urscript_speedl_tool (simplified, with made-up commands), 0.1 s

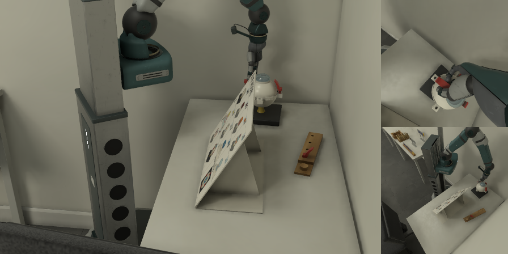R 212 726 1737, -14 80 -59, 18 60 78, 0, tips 23 47 121, 23 71 99, 5 40 64. Base. Camera 887, -1 47 88, 100 2 0

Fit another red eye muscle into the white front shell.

speedl(in_tool([0.019, 0.034, 0.045, 0.00, 0.00, 0.00]), a=5)
rq_move(255)
set_thumb([0.000, 0.000, 0.000])
set_index([0.000, 0.000, 0.000])
set_middle([0.000, 0.000, 0.000])
set_base([0.000, 0.000, 0.00])
